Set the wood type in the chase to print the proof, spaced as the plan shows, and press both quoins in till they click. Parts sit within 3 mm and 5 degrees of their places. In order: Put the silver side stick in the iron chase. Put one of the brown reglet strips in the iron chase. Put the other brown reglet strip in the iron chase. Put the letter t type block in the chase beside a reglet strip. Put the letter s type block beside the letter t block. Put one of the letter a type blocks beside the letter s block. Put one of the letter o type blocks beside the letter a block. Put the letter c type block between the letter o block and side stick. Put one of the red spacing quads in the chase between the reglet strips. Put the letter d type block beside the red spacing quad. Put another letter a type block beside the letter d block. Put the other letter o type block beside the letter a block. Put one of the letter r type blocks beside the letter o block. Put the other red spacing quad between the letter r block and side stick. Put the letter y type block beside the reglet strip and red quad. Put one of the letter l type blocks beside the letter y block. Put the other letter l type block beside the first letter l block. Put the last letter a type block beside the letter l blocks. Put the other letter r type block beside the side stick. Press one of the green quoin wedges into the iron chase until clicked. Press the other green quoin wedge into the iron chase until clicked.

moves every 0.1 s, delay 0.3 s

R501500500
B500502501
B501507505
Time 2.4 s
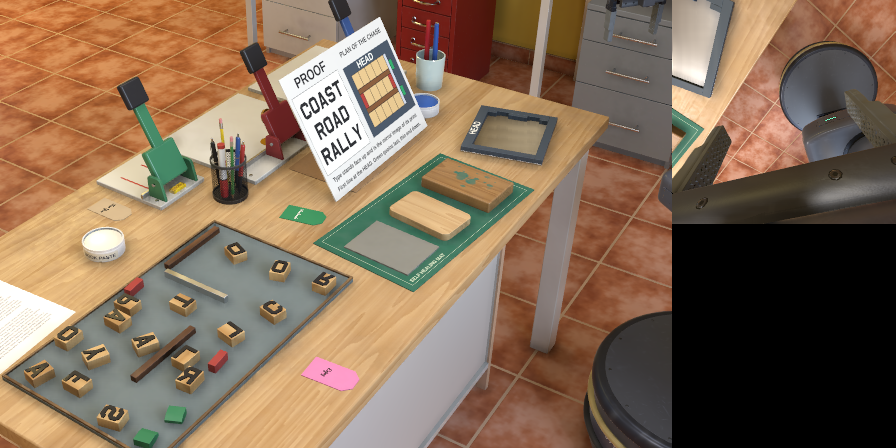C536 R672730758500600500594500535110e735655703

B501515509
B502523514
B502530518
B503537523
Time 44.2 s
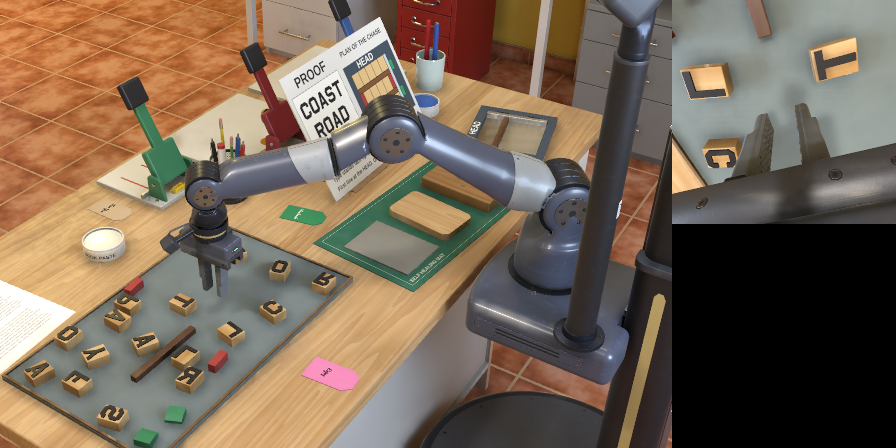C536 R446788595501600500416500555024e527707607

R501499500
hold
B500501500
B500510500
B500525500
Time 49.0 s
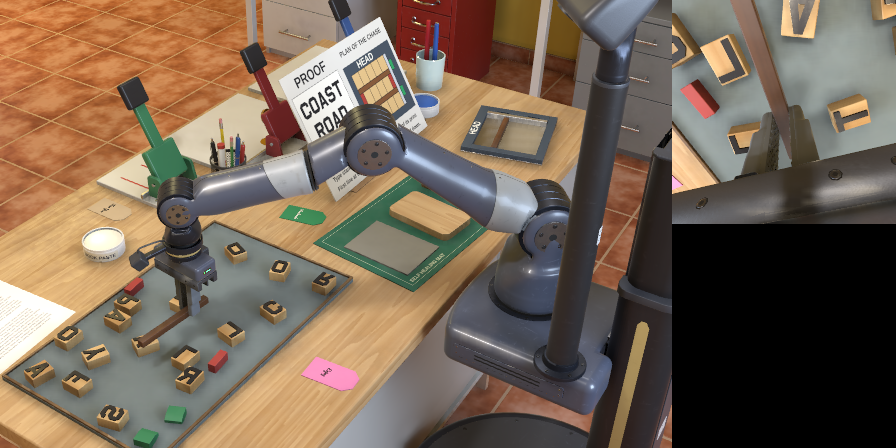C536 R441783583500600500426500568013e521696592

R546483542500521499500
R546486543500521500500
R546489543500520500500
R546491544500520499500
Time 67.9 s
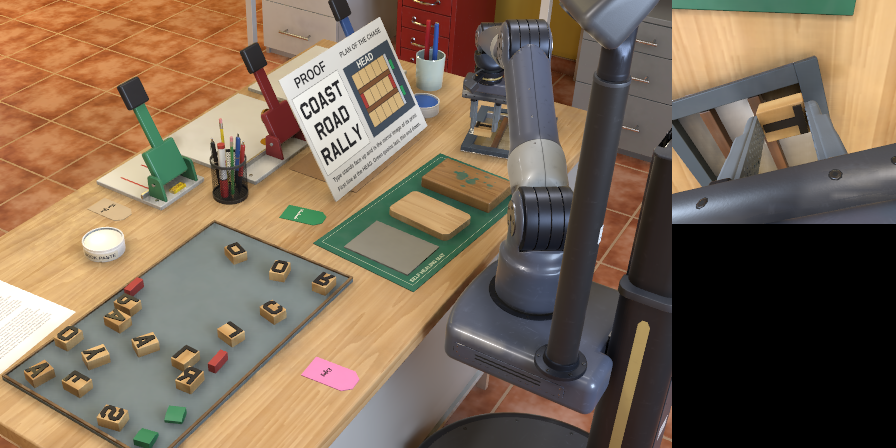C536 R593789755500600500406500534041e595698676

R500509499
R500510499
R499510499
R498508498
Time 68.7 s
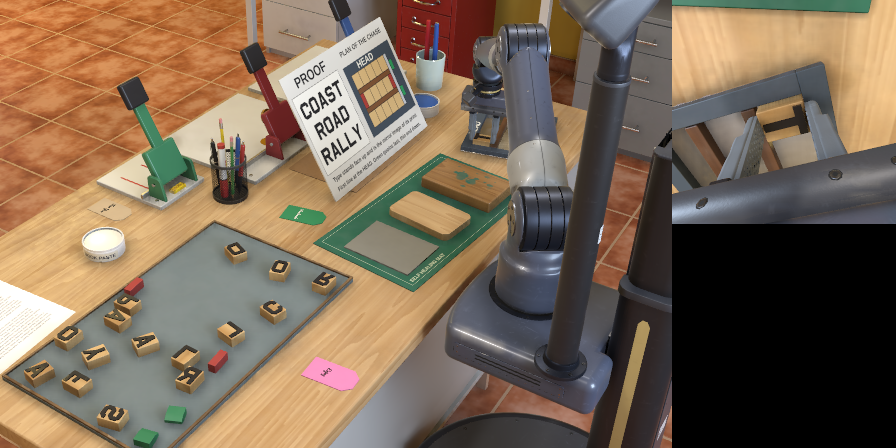C536 R592797754501600500406501534041e595701678

hold
R499499499500500501510
R499499499500500501505
hold
hold
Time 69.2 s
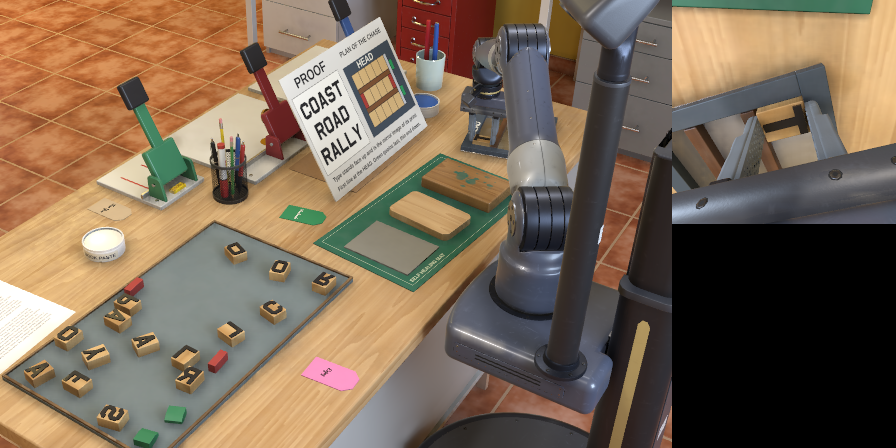C536 R592797754500600500406500534046e594701678

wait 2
R500493499
R500487498
R496481494
R491479488
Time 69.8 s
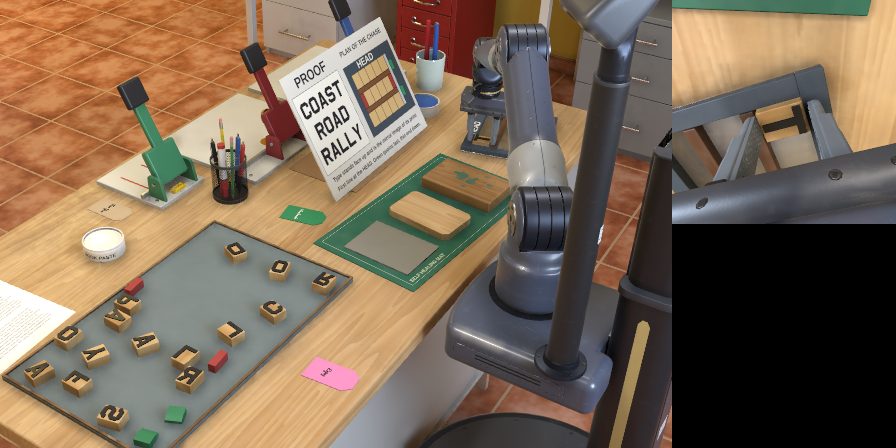C536 R592796754500600500406500534046e595700678

R480480476
R471485463
R464489455
R462493452500500500503
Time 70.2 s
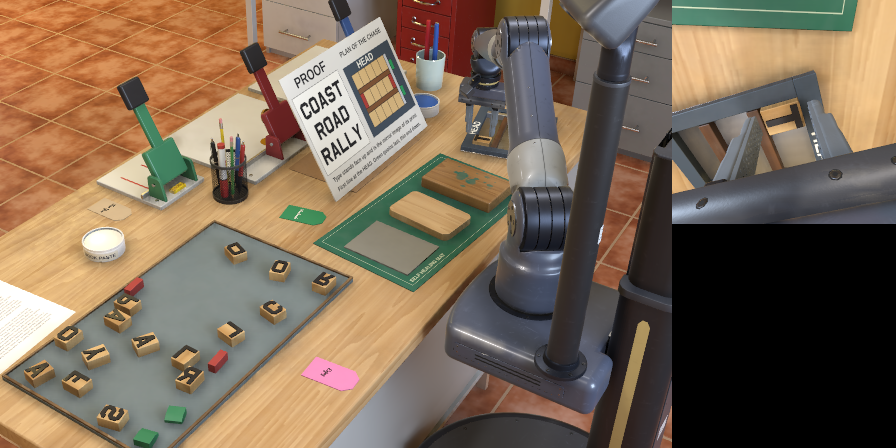C536 R588788749500600501406500534046e592692672

R461494451
R460494451
R460495451
R461495451
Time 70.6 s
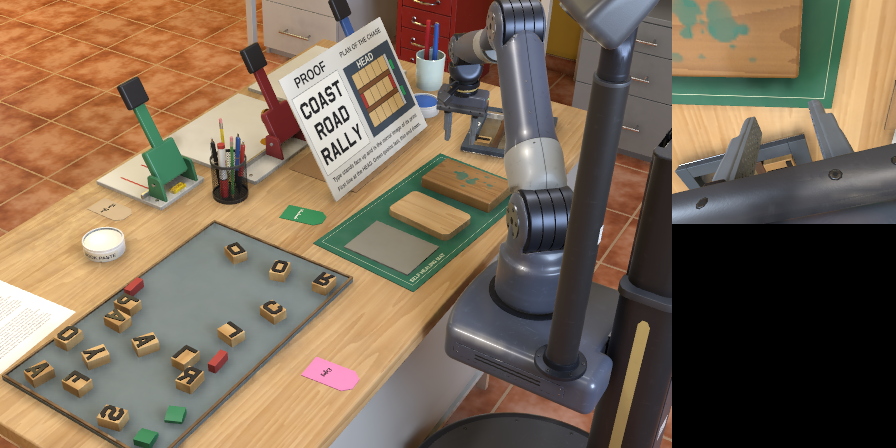C536 R571785729500600501406500534049e585679658

R462494452
R460495451
R460496451
R460496451499500500503
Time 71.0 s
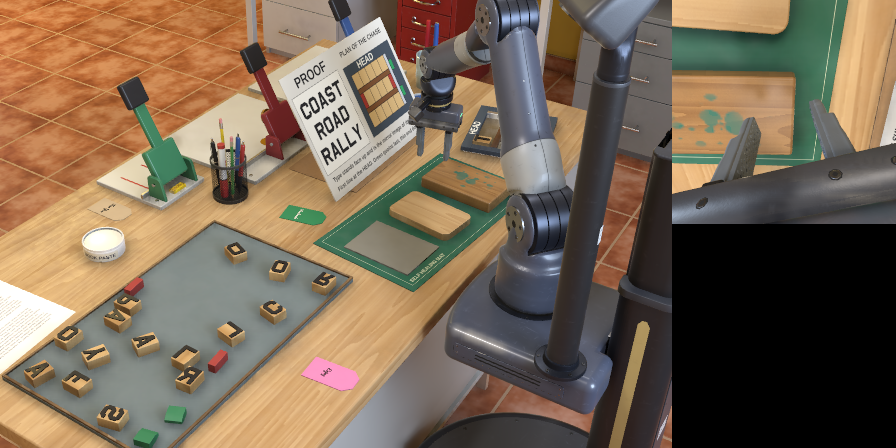C536 R552782704501600501406500534049e578670645

R461497451
R461498452
R461498452
R460499451
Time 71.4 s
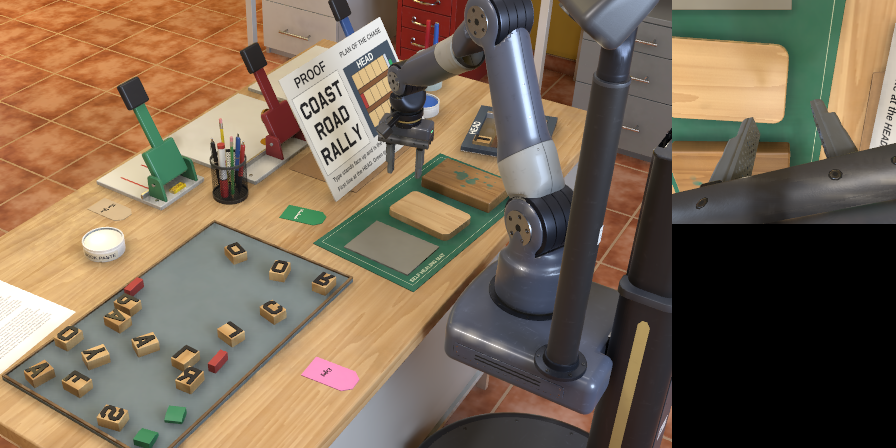C536 R536781685501600501406501534052e573666633

R459499451
R460500451499500501503
R461500452
R460501452
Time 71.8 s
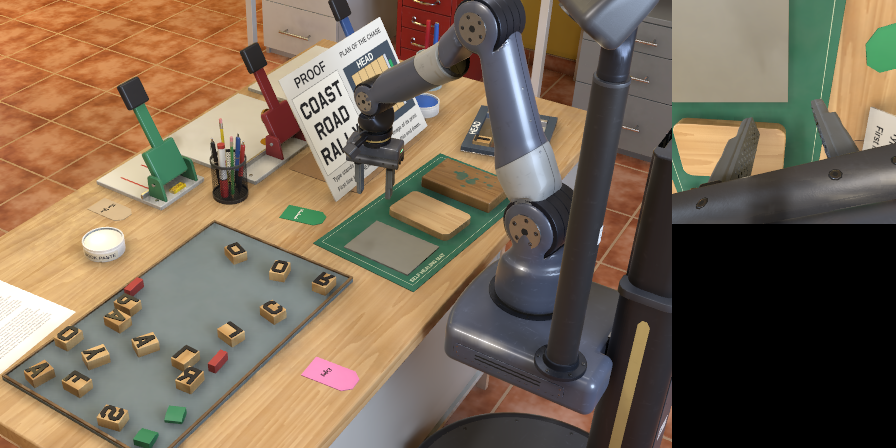C536 R519780664501600501406501534052e567664624

R459501452
R459501452
R460502452
R460503452
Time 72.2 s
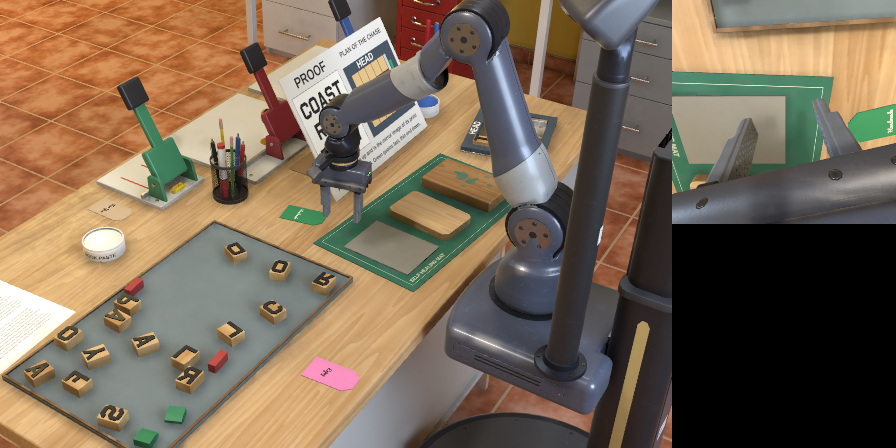C536 R502781642501600501406501534055e559665616

R460503453
R459503452
R459503452
R460503451
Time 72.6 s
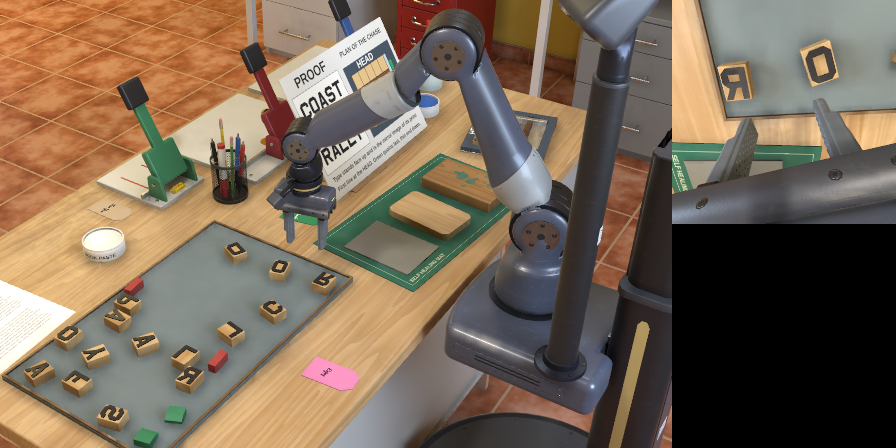C536 R484782621501600501406501534055e549670608

R461503452
R460504452
R460504452
R461504453
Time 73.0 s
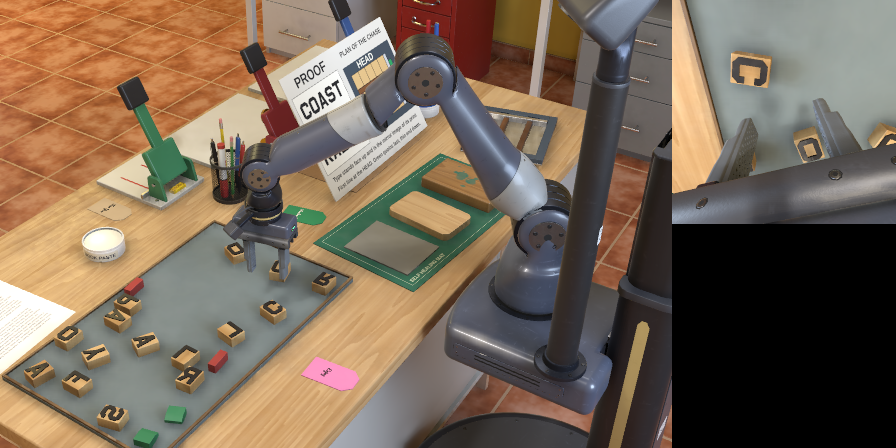C536 R467784600501600501406501534055e537677599

R461504452
R462505452
R467504459
R472503466
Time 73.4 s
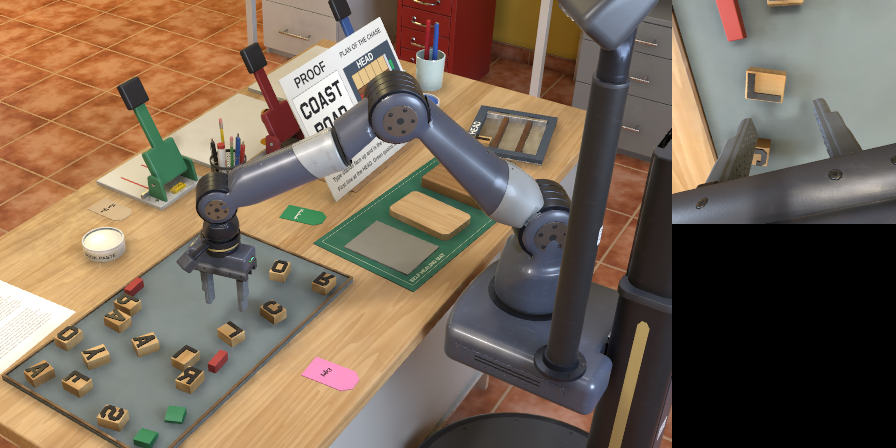C536 R449786578501600501406501534055e525691589

R481501477
R489500486
R496499494
hold
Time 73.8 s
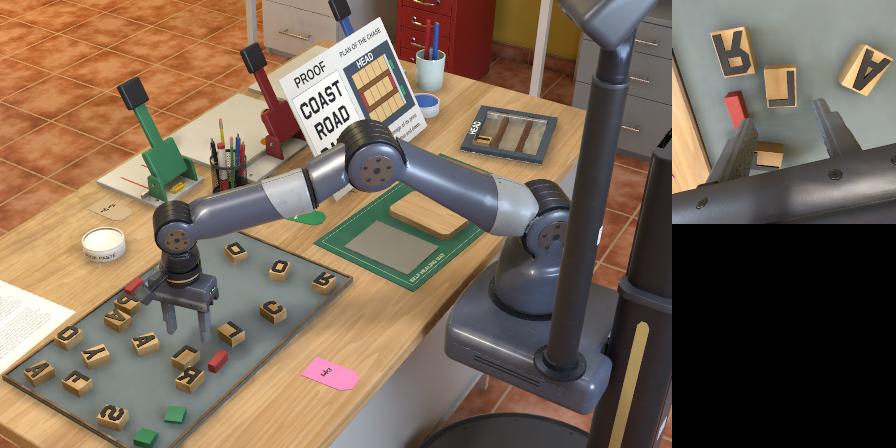C536 R437788563501600501406501534055e517707581

hold
hold
hold
hold
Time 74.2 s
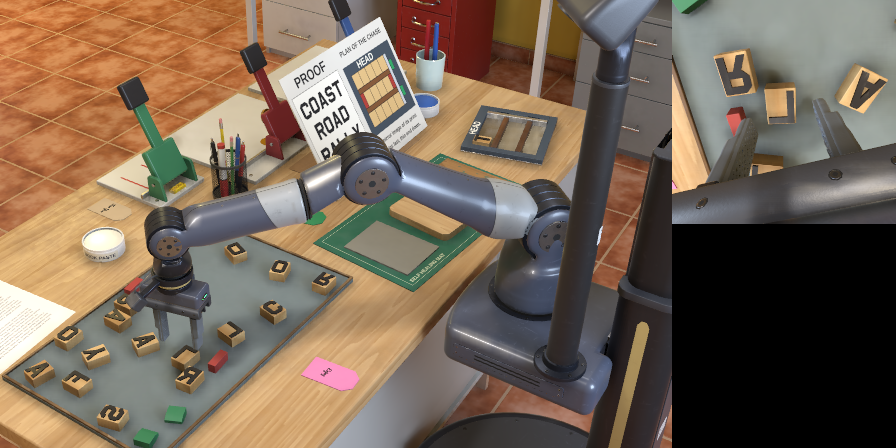C536 R436788561501600500406501534055e516709580

R501498502
R502498502
R502499501
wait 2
B500503500
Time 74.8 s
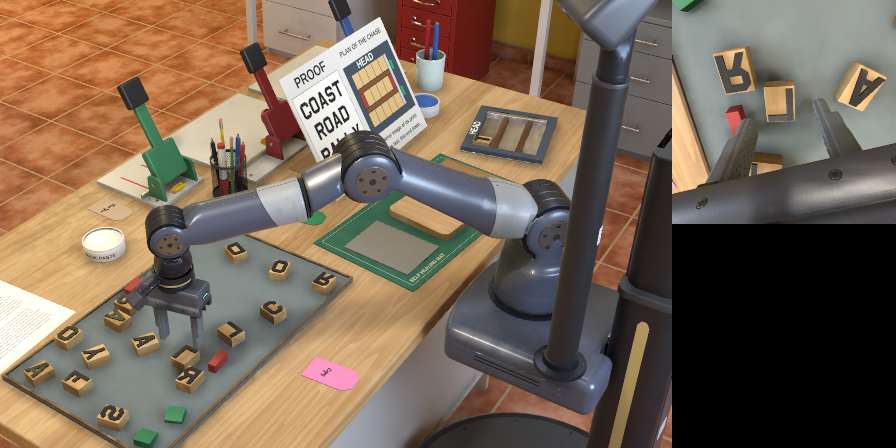C536 R436788561501600500406500534055e516708580

B500513500
B500528500
B500542500
B500551500
B501556500
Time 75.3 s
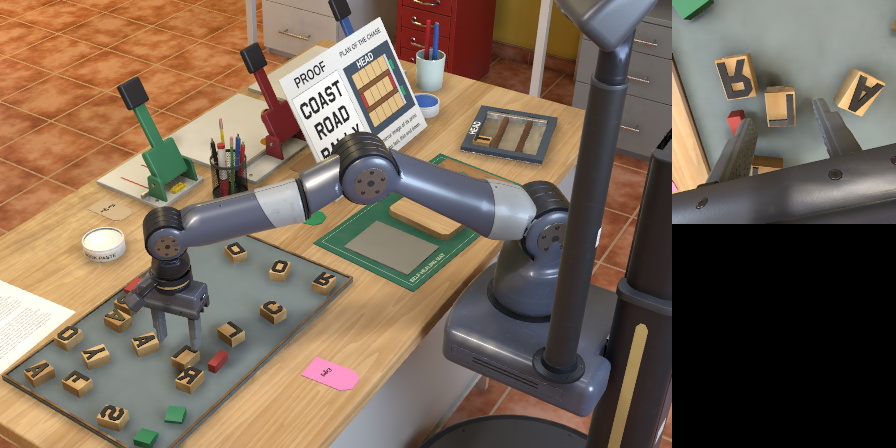C536 R432788555501600500406500534055e513708575

B501556501
B500551501
B500541500
B500527500
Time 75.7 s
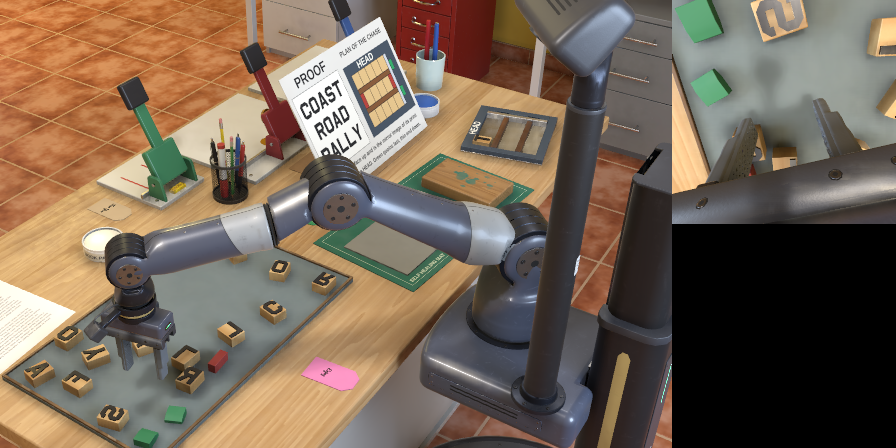C536 R419788537501600501406501534055e499708556

B500511500
hold
hold
hold
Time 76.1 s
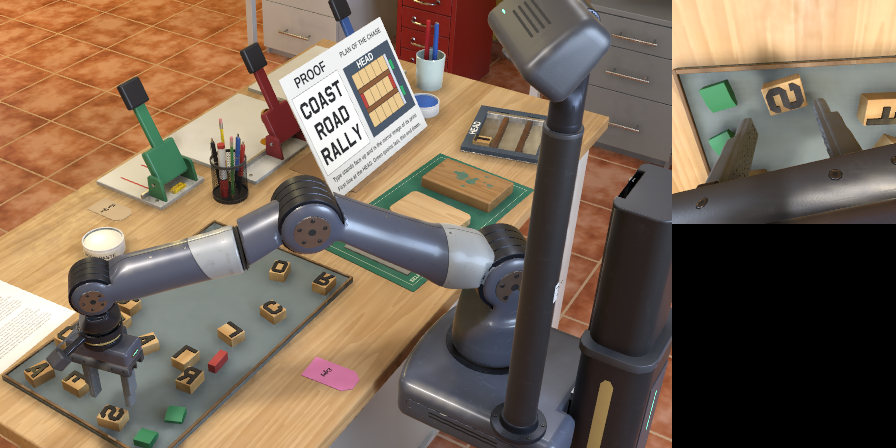C536 R412788526501600501406501534055e493708545

hold
hold
hold
R499504498500500500495
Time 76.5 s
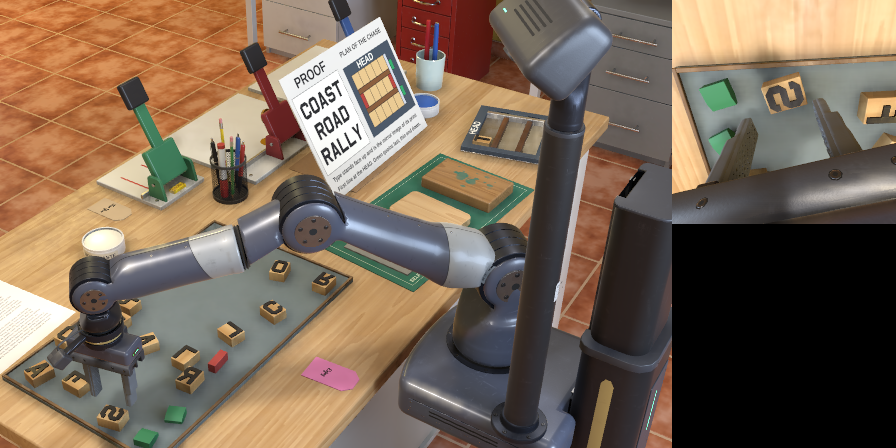C536 R413788527501600500406501534055e493708546

R497510496500500501500
R498514496
R499513498
R500511500
R501509500
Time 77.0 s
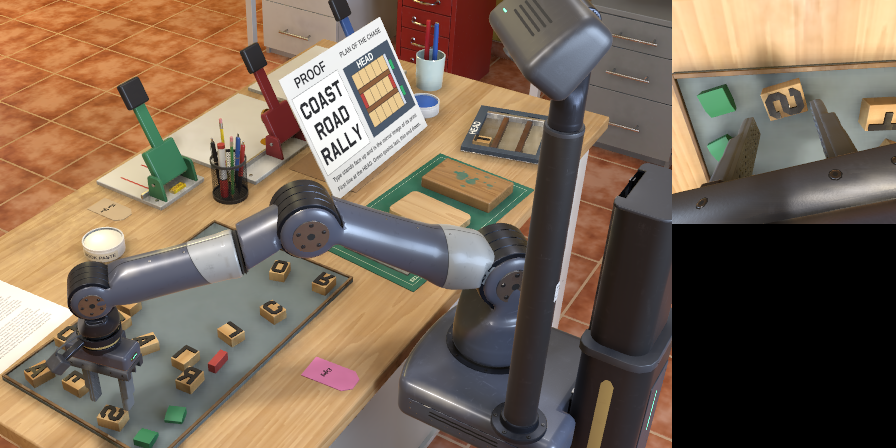C536 R412791525500600500406500534050e492711545

R501506500
R501503500
R501501501
hold
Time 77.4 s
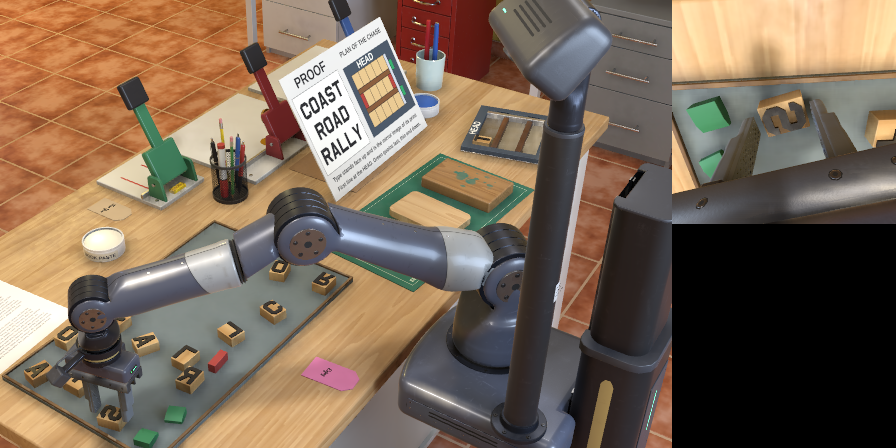C536 R411796525500600501406500534050e491713544

hold
R501498500499500500485
hold
hold
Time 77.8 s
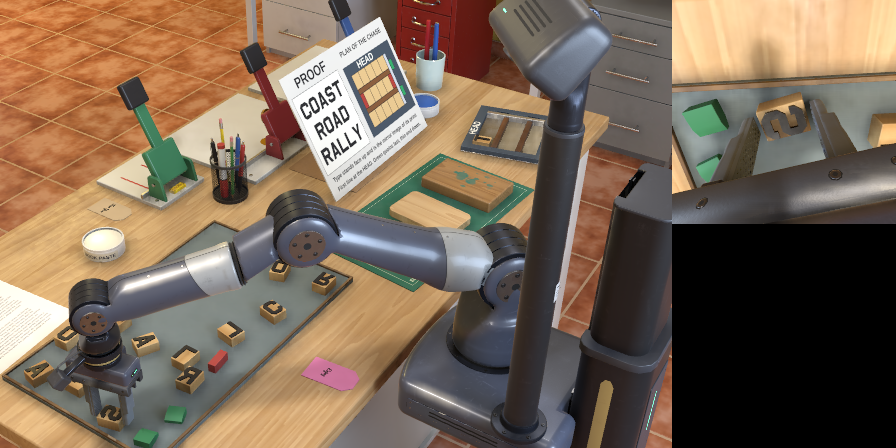C536 R411797525500600500406500534050e491714544

hold
hold
hold
R502493500
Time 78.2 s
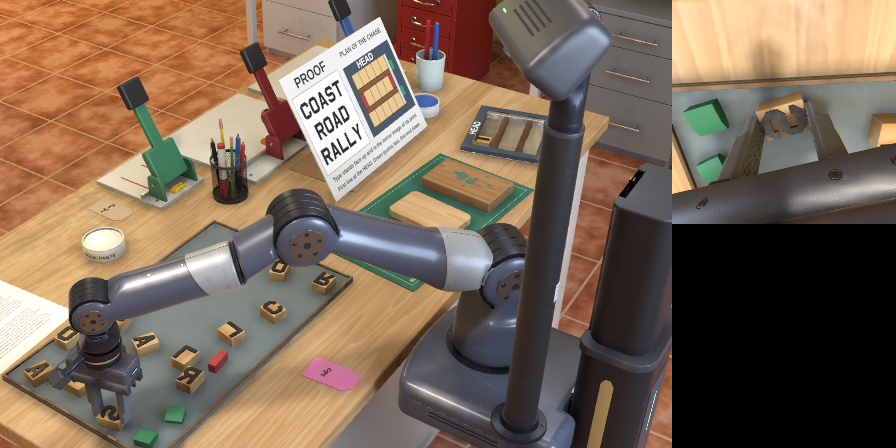C536 R411797525500600500406500534041e491714545

R502487500
R502480501
R504476504
R512475514
R521479525
R529481536
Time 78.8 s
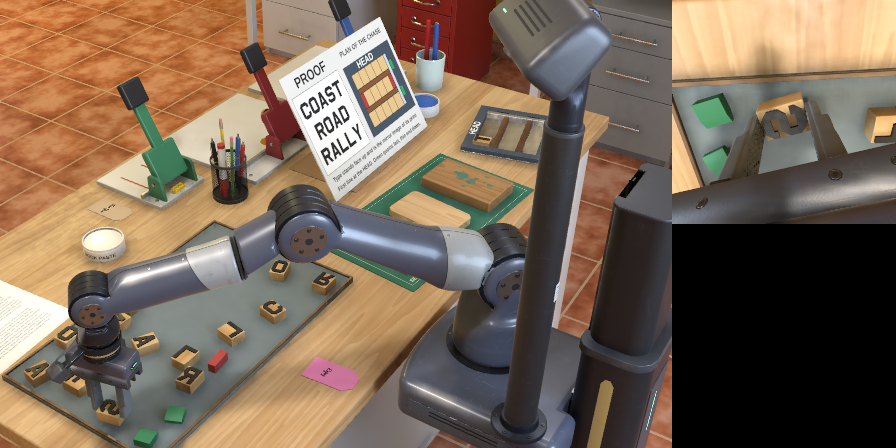C536 R412791525500600500406500534041e492709545

R535484543
R538485546
R540487547
R540489547
